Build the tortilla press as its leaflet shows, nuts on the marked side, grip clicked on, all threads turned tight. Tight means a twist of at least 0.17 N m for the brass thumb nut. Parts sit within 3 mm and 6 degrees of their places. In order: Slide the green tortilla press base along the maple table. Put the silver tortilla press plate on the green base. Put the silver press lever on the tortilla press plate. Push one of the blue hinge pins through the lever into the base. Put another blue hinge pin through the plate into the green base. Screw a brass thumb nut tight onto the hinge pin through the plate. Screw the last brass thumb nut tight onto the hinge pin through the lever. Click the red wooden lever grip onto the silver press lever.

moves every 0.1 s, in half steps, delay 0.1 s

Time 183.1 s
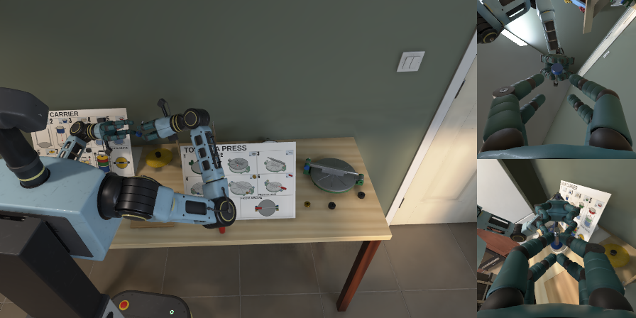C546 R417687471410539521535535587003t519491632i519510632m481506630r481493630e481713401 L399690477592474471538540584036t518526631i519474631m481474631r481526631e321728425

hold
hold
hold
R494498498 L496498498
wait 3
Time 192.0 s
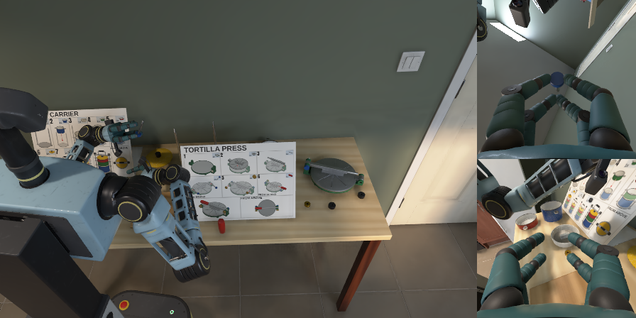C546 R393732453409533523528511595034t519475631i519525631m481525631r481475631e461728367 L408688474592468475536538585015t519516629i519485630m481495631r481504631e327729422

R429606555516496496500
R451582549512498496500
R469556537508498496500 Li501539472
R486532524
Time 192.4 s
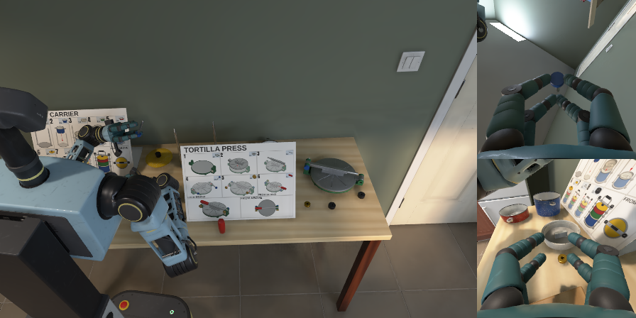C546 R381750461408532523525502597034t519475631i519525631m481525631r481475631e452732374 L408688474592468475536538585015t519516629i519485630m481495631r481504631e327729421

R494516512 Lt499476489i501539472
Li501539472
Li501539472
Lt500475488i501539472
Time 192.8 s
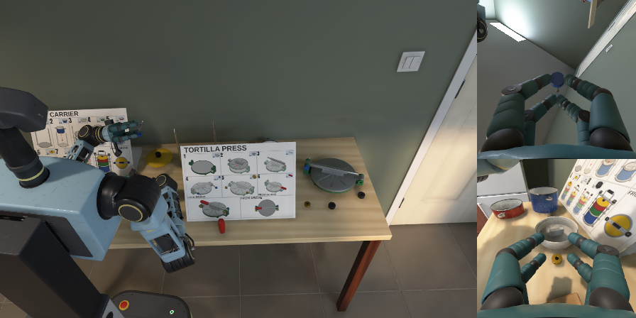C546 R379754464408533524525500597034t519475631i519525631m481525631r481475631e450733377 L408688474592468475536538585015t519517630i519486630m481495631r481504631e327729421

Li501539472
Li501539472
Li501539472
Li501539472
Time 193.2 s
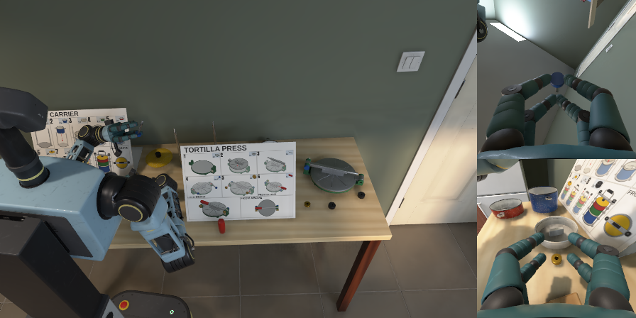C546 R379754464409533524525500597034t519475631i519525631m481525631r481475631e450733377 L408688474592468475536538585015t519517630i519486630m481495631r481504631e327729421

Li501539472
Li501539472
Li501539472
Li501539472
Li501539472
Li502539472
R498502500502500500500 Li502539472
R494508500 Li502539472
R490516502 Li502539472
R486526502 Li502539472
R480536502 Li502539472
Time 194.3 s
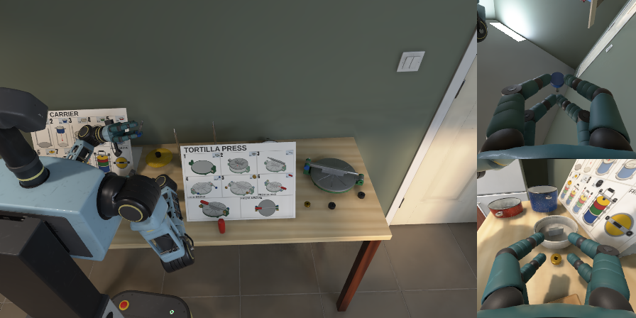C546 R378755464409533524525499597034t519475631i519525631m481525631r481475631e450733377 L408688474592468475536538585015t519517630i519486630m481495631r481504631e327729421

R478542504 Li502539472
R476542504 Li502539472
R478536504500500500500 Li502539472
R482528504 Li502539472
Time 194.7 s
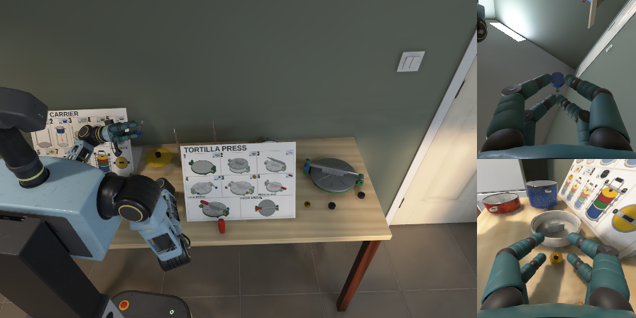C546 R375762465408532524525499597034t519475631i519525631m481525631r481475631e447733379 L408688474592468475536538585015t519517630i519486630m481495631r481504631e327729421

R488520502 Li502539472
Li502539471
Li502539471
R498500498 Li502539471
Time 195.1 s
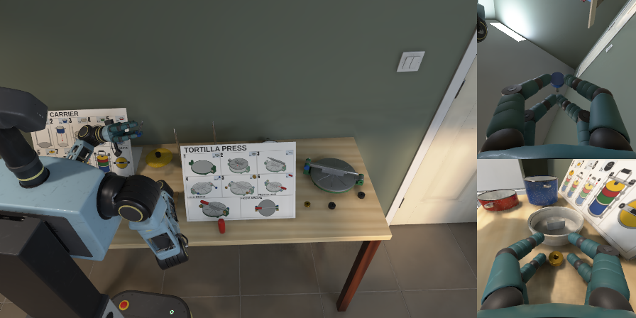C546 R373765466408532524525500597034t519475631i519525631m481525631r481475631e445734380 L408688474592468475536538585015t519517630i519486630m481495631r481504631e327729421

Li502539472
Li502539472
Li502539472
Rt500506500i500495500m500496500r500505500 Li502539472
Li502539472
Rt500506500i500495500m500496500r500505500 Li502539472
Rt500506500i500495500m500496500r500505500 Li502539472
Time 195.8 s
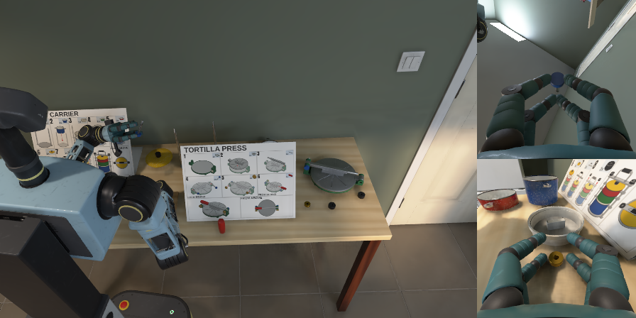C546 R373765466408532524525500597027t519479631i519522631m481523631r481478631e445734380 L408688474592468475536538585015t519517630i519486630m481495631r481504631e327729421

Rt500506500i500495500m500496500r500505500 Li502539472
Rt500506500i500495500m500496500r500505500 Li502539471
Rt500506500i500495500m500501500r500501500 Li502539471
Rt500506500i500495500m500501500 Li502539471
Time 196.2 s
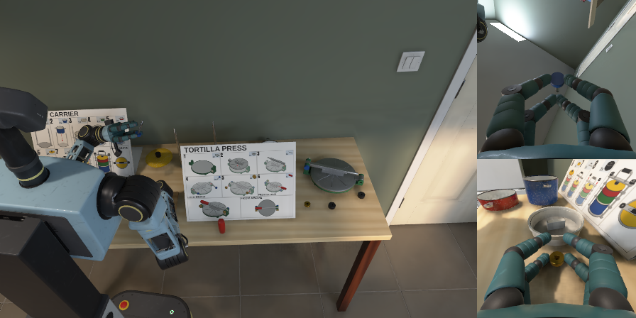C546 R373765466408532524525500597015t519486631i519517631m481520631r481481632e445734380 L408688474592468475536538585015t519517630i519486630m481495631r481504631e327729421

Rt500506500i500495500r500500499 Li502539471
Rt500506500i500495500 Li502539471
Rt500505500i500495500 Li502539471
Ri500495500 Li502539471
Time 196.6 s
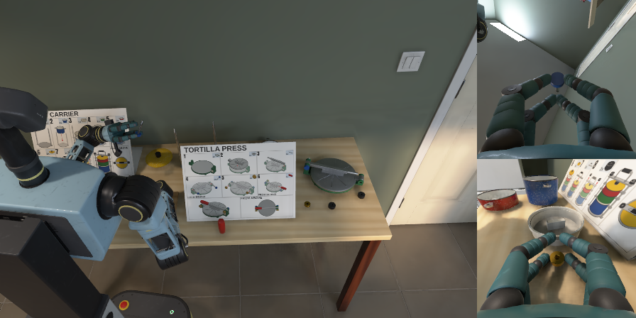C546 R373765466408532524525500597002t519493631i519511631m481521631r481481631e445734380 L408688474592468475536538585015t519517630i519486630m481495631r481504631e327729421

Ri500495500 Li502539471
Rt500504498i500495498m500495499r500505499 Li502539471
Rt500505497i500493496m500492498r500507498 Li502539471
Rt500504498i500496497m500494499r500505499 Li502539471
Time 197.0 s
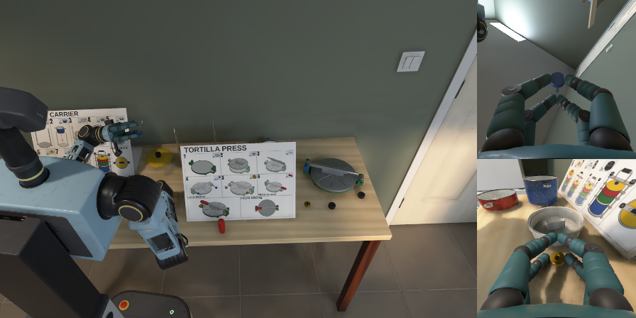C546 R373765466408532524525499597000t519495632i519508632m481520631r481482631e445734380 L408688474592468475536538585015t519517630i519486630m481495631r481504631e327729421

Rt500504498i500495497r500505498 Li502539471
R500496498i500495498r500505499 Li502539471
R500492498 Li502539471
R500482498i500495498m500495498 Li502539471
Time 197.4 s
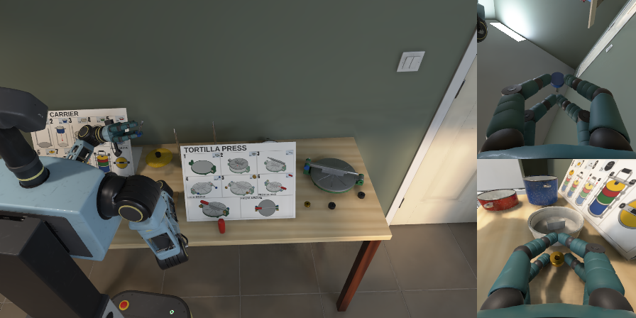C546 R373765466408532524525499597000t519496631i519508631m481520631r481482631e445734380 L408688474592468475536538585015t519517630i519486630m481495631r481504631e327729421

R500470498 Li502539471
R500460498 Li502539471
R498452498t500503499 Lt500476488i502539471
R498458498i500496498 Li502539471
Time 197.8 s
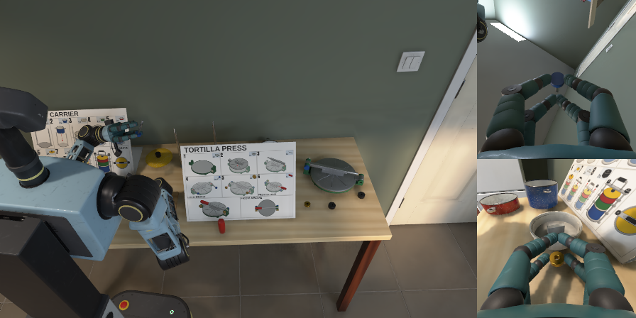C546 R373761466409533524525500597000t519496631i519509631m481519631r481482631e446733380 L408688474592468475536538585015t519517630i519486630m481495631r481504631e327729421

R498466498 Li502539471
R500478498 Li502539471
R500488498 Li502539472
Li502539471
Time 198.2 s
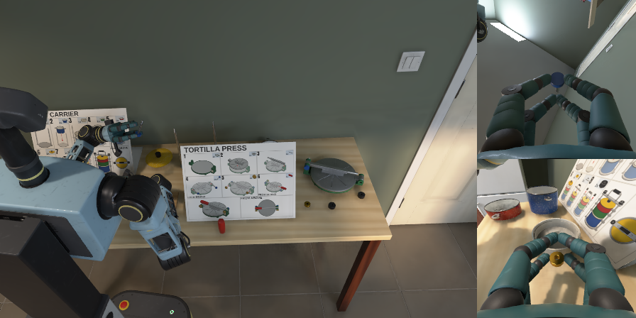C546 R373756465409533524525500597000t519496631i519509631m481519631r481482631e447733380 L408688474592468475536538585015t519517630i519486630m481495631r481504631e327729421

Rt500502499 Li502539471
Li502539471
Li502539471
R500498496 Li502539471
R502496486 Li503539471
R507494470 Li503539471
R517488440 Li503539471
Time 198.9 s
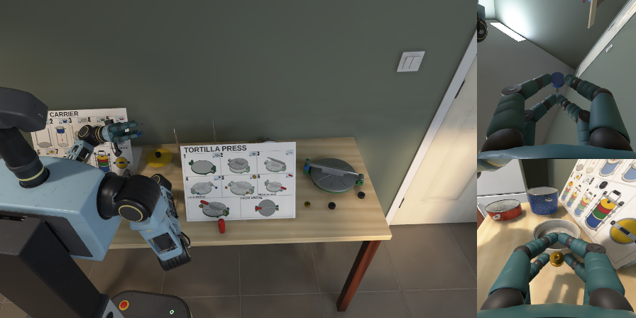C546 R373755465408533524525500597000t519496631i519509631m481519631r481482631e447733379 L408688474592468475536538585015t519517630i519486630m481495631r481504631e327729421

R532482413 Li503539471
R548470387i500496498 Li503539471
R565462373e557458375 Li503539471
R583454374e563442373 Li503539471
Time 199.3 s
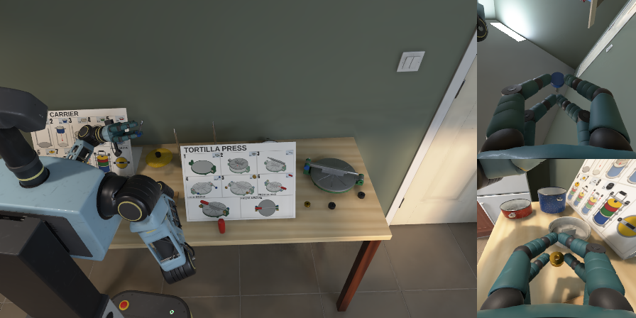C546 R378752452409533525526499597000t519496631i519509631m481519631r481482631e452731368 L408688474591468475536538585015t519517630i519486630m481495631r481504631e327729421

R598448384e566430381 Li503539471
R614442410 Li503539471
R623440440 Li503539471
R620442476t500502499 Li503539471
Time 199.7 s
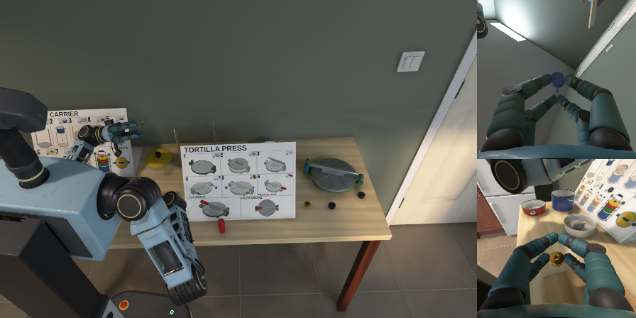C546 R395744435409533525526499597000t519496631i519509630m481519631r481482631e462721349 L408688474592468475536538585015t519517630i519486630m481495631r481504631e327729422

R608448504 Li503539471
R582462520i500497499 Li503539471
R556474523 Li503539471
R532486519 Li503539471
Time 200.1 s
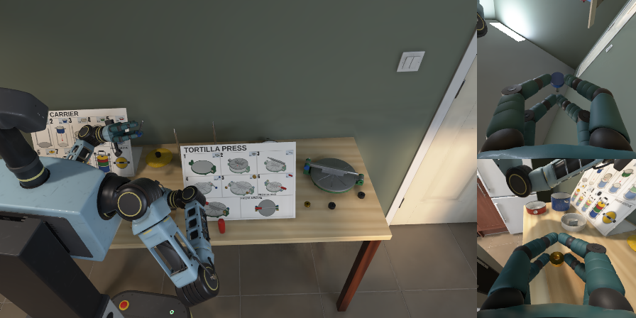C546 R411737434409533524525500597000t519496631i519509631m481519631r481482631e471715345 L408688474592468475536538585015t519517630i519486630m481495631r481504631e327729422

Li503539471
R506496504 Li503539471
Li503539471
Li503539471
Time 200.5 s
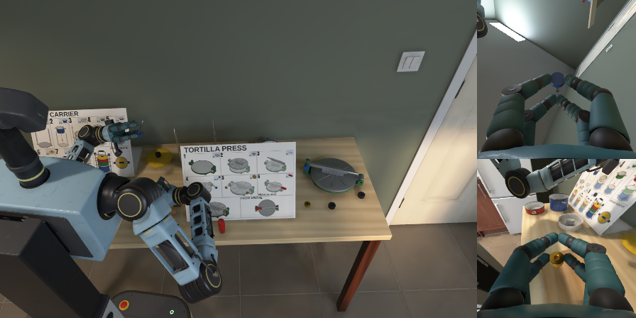C546 R414736436408532524525500597000t519496631i519509631m481519631r481482631e472715347 L408688474592468475536538585015t519517630i519486630m481495631r481504631e327729422

Li503539471
Li503539471
Li503539471
Li503539471
Li503539471
Li503539471
Rt500501499 Li503539471
Li503539471
Li503539471
Li503539471
Rt500502499 Li503539471 B499498501
Li503539471 B498495502
Ri500496498 Li503539471 B497491503
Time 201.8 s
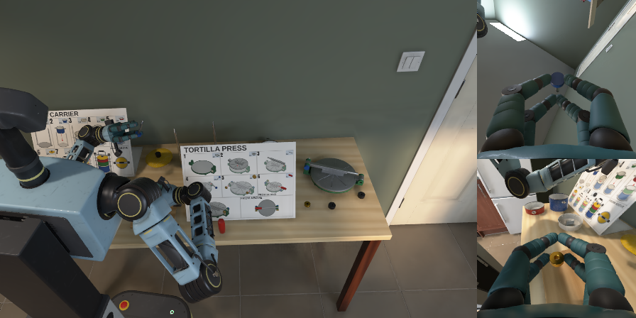C546 R414735437408533524525500597000t519496630i519509631m481519631r481482631e473715347 L408688474592468475536538585015t519517630i519486630m481495631r481504631e327729421

Li503539471 B497487504
Li503539471 B495483506
Li503539471 B494479508
Ri500497499 Li503539471 B493476509
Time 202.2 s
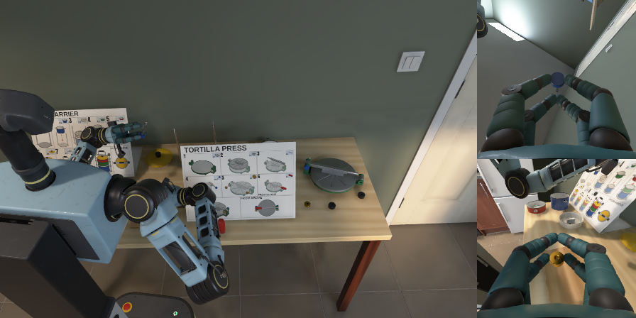C546 R419736435408533522523500597000t519495630i519508630m481519631r481482631e478715346 L412688472592468477535538586015t519517630i519486630m481495631r481504631e331729419

Li503539471 B492472510
Li503539471 B491469512
Li503539471 B490465513
Li503539471 B489462514
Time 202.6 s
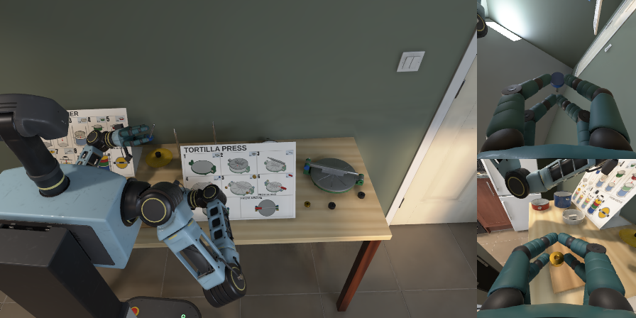C546 R428735431407533519520500598000t519496630i519509630m481519631r481482631e489715345 L420688468593468480532538587015t519517630i519486630m481495631r481504631e340729412

Li503539471 B487458515
Li503539471 B487455517
Li503539471 B486452518
Li503539471 B486449519
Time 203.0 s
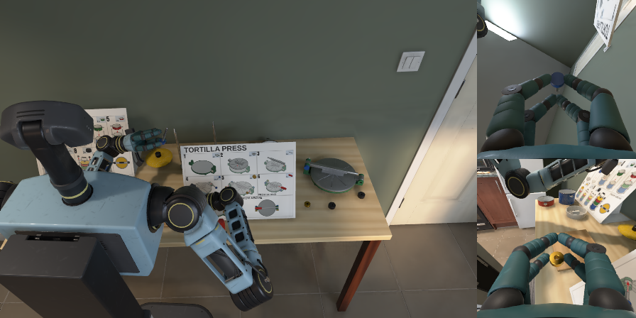C546 R442735425407532515516499599000t519496630i519509630m481519631r481482631e506715342 L433688462593468484528538588015t519517630i519486630m481495631r481504631e355729404

Li503539471 B485446520
Li504539471 B484444521
Li504539471 B483441521
Lt499476489i504539471 B483439522
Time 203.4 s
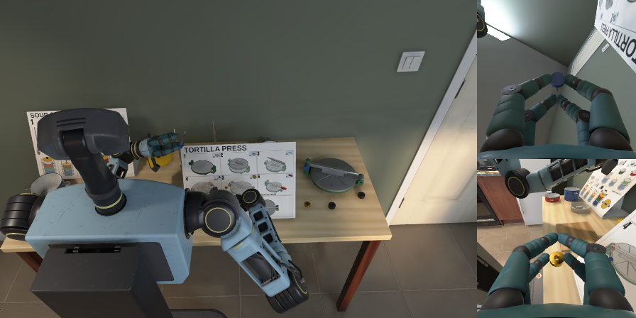C546 R461736420406532510510500599000t519496630i519509630m481519631r481482631e529715341 L449688456594468489523538590015t519517630i519486630m481495631r481504631e374729393

Li504539471 B482437523
Li504539471 B481435524
Li504539471 B481433525
Li504539471 B481431526
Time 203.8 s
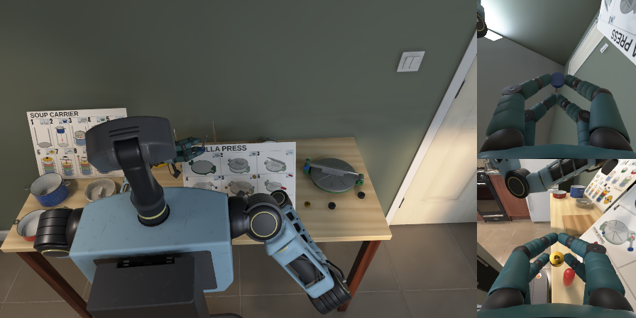C546 R482735415405533503503500600000t519496630i519509630m481519631r481482631e555715340 L468688450595468496517538591015t518517630i519486630m481495631r481504631e398729382

Lt501475488i503539471 B481430526
Li503538471 B480428526
Li503538471 B480427526
Li503538472 B480427527
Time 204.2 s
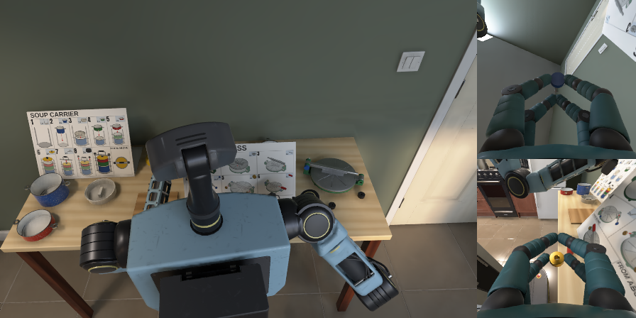C546 R507736411406532496496500600000t519496630i519509630m481519631r481482631e585715342 L490688445595468503510538592015t518517630i519486630m481495631r481504631e424729372

Li503538472 B480427527
Li503538472 B479426527
Li503538472 B479425527
Li503538472 B479425528
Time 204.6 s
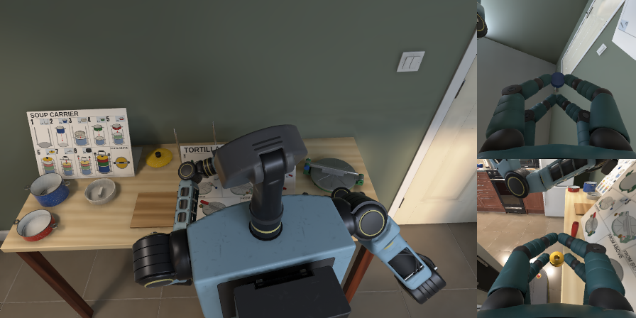C546 R533736409406532489488500599000t519496630i519509630m481519631r481482631e616715346 L513688441594468510503538592015t518517630i519486630m481495631r481504631e453729364

Li503538472 B479426528
Li503538472 B479427527
Li503538472 B480427526
Li503538472 B480427526
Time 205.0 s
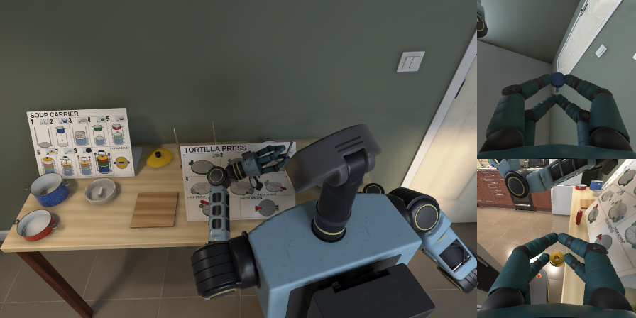C546 R559735408407532481480500598000t519496630i519509630m481519631r481482631e646715353 L537688439593468518495538592015t518517630i519486630m481495631r481504631e483729357

Li503538472 B480428527
Li503538472 B481430526
Li503538472 B481432525
Li503538472 B481433525
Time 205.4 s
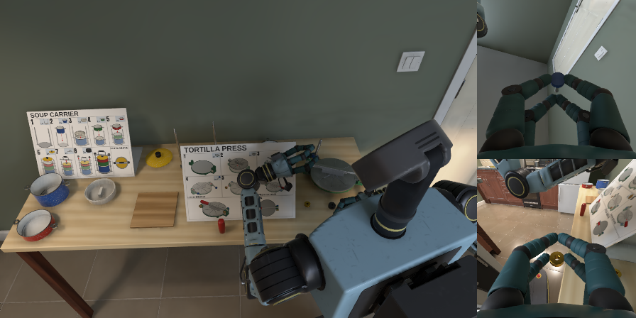C546 R584735410409532474473500596000t519496630i519509630m481519631r481482631e676715362 L560688439592468525488538592015t518517630i519486630m481495631r481504631e513729353

Li503538472 B482435524
Li503538472 B482437523
Li503538472 B483439522
Li503538472 B483441522
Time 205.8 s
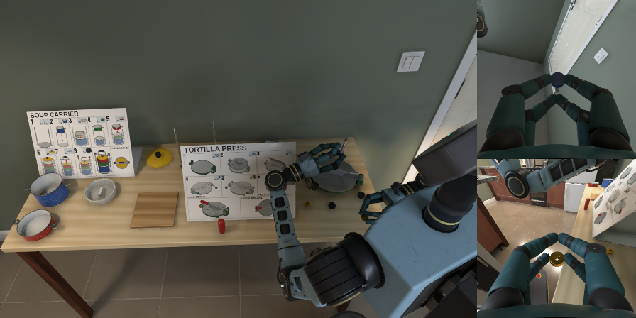C546 R606736413411532468466500594000t519496630i519509630m481519631r481482631e701715371 L580688441590468531482538591015t518517630i519486630m481495631r481504631e539729352

Li503538472 B484443521
Li503538472 B485446520
Li503538472 B486449519
Li503538472 B486452518
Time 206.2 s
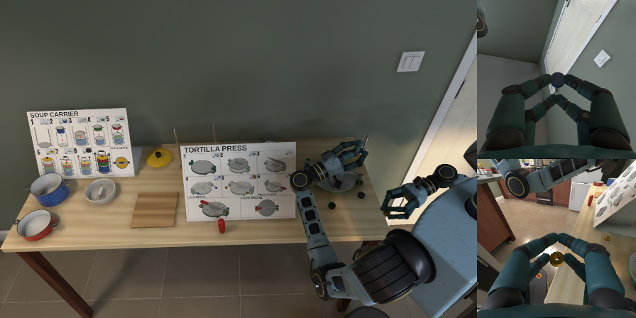C546 R626735418413532463460500592000t519496630i519509630m481519631r481482631e724715382 L598688443588468536476538589015t518517630i519486630m481495631r481504631e563729352

Ri500496499 Li503538472 B487455516
Li503538472 B488458515
Li503538472 B489462514
Li504538472 B490465513
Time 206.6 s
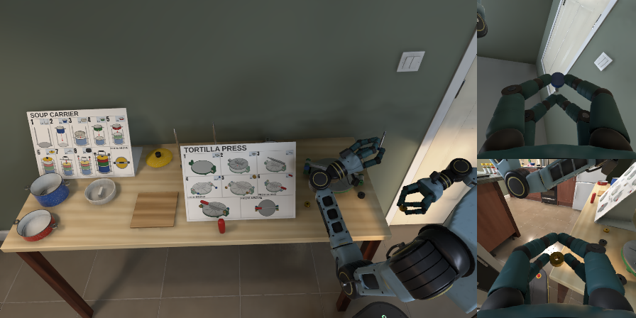C546 R641735422415532459456500590000t519495630i519509631m481519631r481482631e741715391 L612688446586468541472538588015t518517630i519486630m481495631r481504631e582729353

Li504538472 B491469512
Li504538472 B491472511
Li504538472 B492476509
Li504538472 B494479507
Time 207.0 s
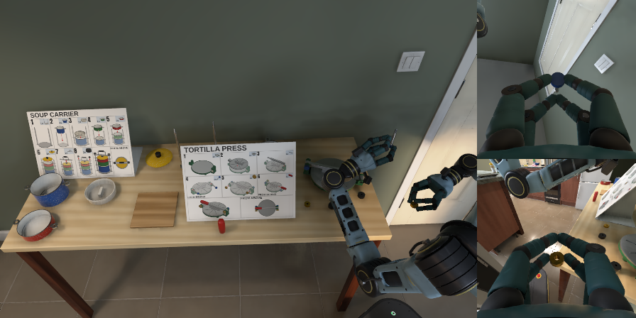C546 R651736425416532456453500588000t519495630i519508631m481519631r481482631e753715397 L621688448584468543469538587015t518517630i519486630m481495631r481504631e595729355

Li504538472 B495483506
Li504538472 B496487505
Li504538472 B497491504
Li504538472 B499495502
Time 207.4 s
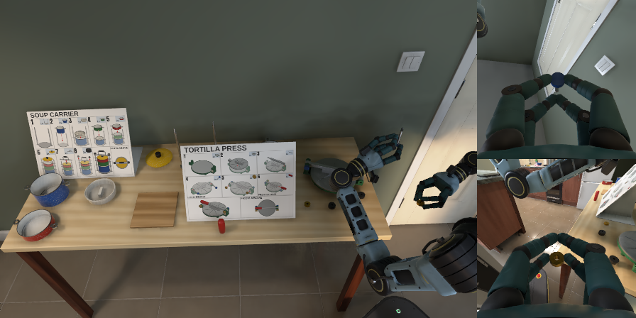C546 R656736427417532454452500588000t519495630i519508631m481519631r481482631e759715401 L626688450584468545468538587015t518517630i519486630m481495631r481504631e602729356

Li504538472 B500496503
Li504538472 B502491511
Li504538472 B505480525
Ri500497498 Li504538473 B508468540
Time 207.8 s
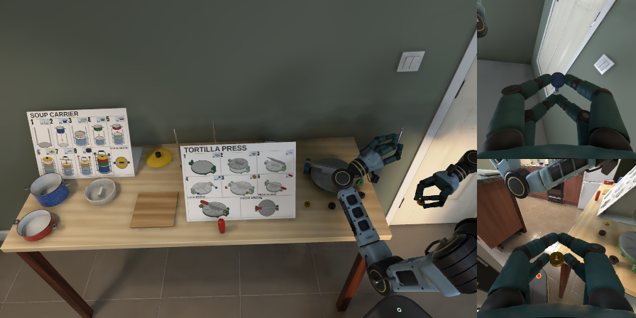C546 R656735428418533453450499586000t519495630i519508631m481519631r481482631e761715404 L625688450582468547466538586015t518517630i519486630m481495631r481504631e605729356

Li504538473 B511457553
Li504538473 B514449564
Li504538473 B517444571
Li504538473 B518441575
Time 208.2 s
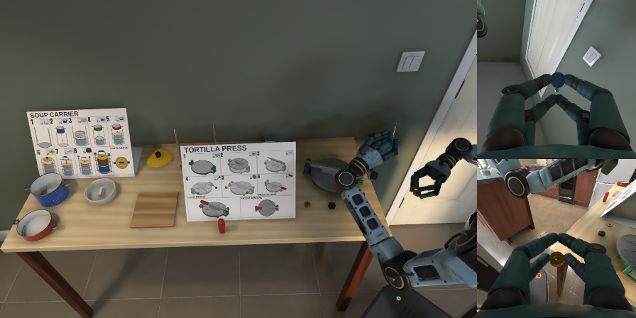C546 R657735439427532440437499577000t519495630i519509630m481519631r481482631e763715429 L623687456574468559453538579015t518517630i519486630m481495631r481504631e615729359

Li504538473 B517440576
Li504538473 B516442573
Li504538473 B515447566
Li504538473 B513455557
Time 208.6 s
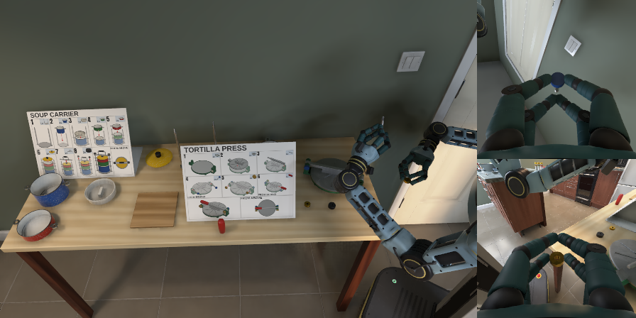C546 R654736454441532426422500562000t519496630i519509630m481519631r481482631e759715467 L617688464560468574437538567015t518517630i519486630m481495631r481504631e630729367

Li504538473 B510464545
Li504538473 B506475531
Li504538473 B503488516
Li504538473
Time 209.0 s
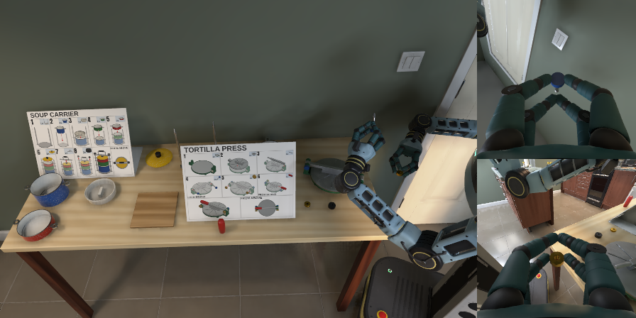C546 R650736462450532419415500552000t519496630i519509630m481519631r481482631e753715490 L612688468550468580429538559015t518517630i519486630m481495631r481504631e639729374

Li504538473
Li504538473
Li504538473
Li504538473
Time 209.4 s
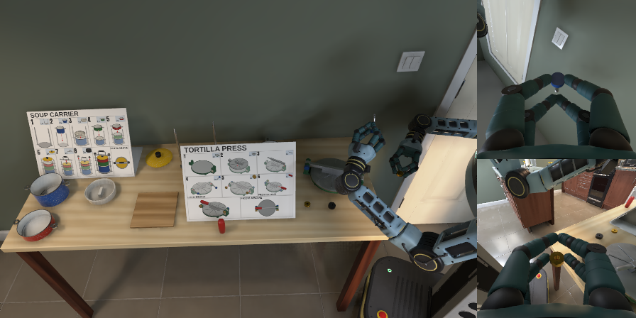C546 R650735461451533419415499552000t519496630i519509630m481519631r481482631e752715491 L612688466550468580429538559015t518517630i519486630m481495631r481504631e639729374

Li504538473
Li504538473
Li504538473
Li504538473
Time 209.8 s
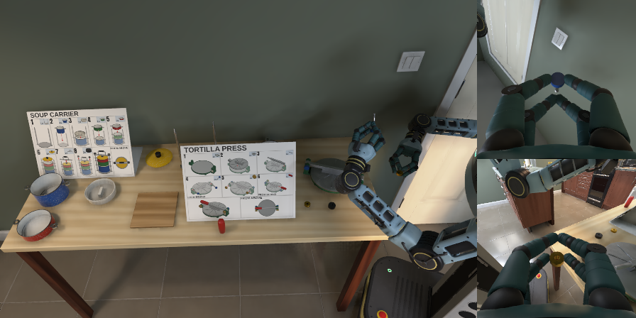C546 R650735462451532419415500552000t519496630i519509630m481519631r481482631e752715491 L612688467550468580429538559015t518517630i519486630m481495631r481504631e639729374

Li504538473
Li504538473
Li504538473
Li504538473
Li504538473
Li504538473
Li504538473
Li504538473
Li504538473
Li504538473
Li504538473
Li504538473
Li504538473
R500500500 L501500498i504538473
R495506505502502499500 L503510495495498505500i504538473
R486518518503506497500 L504526493489496512500i504538473
R472536539507512494500 L506556486477492523500i504538473
